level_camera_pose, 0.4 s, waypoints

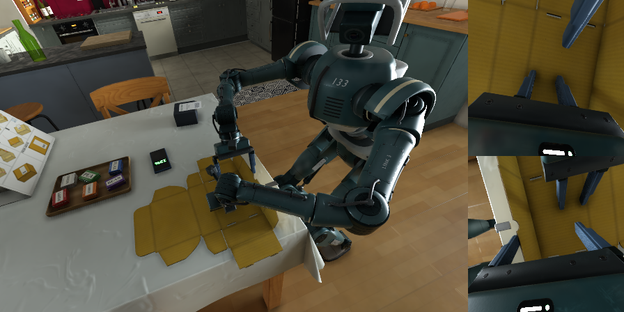R -42 565 551, 9 93 -36, -94 -5 -35, 110. L -89 614 469, -17 88 45, 94 1 34, 40. Base. Camera 1392, -6 66 75, 100 9 0
R490641388509593464406495465110 L478654367483588545594501534040 B500500500

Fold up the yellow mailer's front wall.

R480644384507593464406494466110 L479658368485588544594500533040
